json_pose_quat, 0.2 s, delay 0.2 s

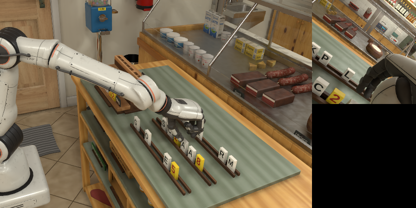R 655 -246 103, 24 0 -97, 97 2 24, 24, tips 21 44 177, 34 88 178, 9 89 178, -14 57 93, -30 55 84. Base. Camera 86 -1033 784, 42 75 -51, 89 -45 6
{"arm": {"position": [0.655, -0.246, 0.103], "rotation": [0.087, 0.695, 0.709, 0.082], "gripper": 0.024, "thumb": [0.021, 0.044, 0.177], "index": [0.034, 0.088, 0.178], "middle": [0.009, 0.089, 0.178], "ring": [-0.014, 0.057, 0.093], "little": [-0.030, 0.055, 0.084]}, "base": [0.000, 0.000, 0.000]}

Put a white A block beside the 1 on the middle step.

{"arm": {"position": [0.655, -0.246, 0.092], "index": [0.034, 0.089, 0.178], "ring": [-0.014, 0.057, 0.094]}}
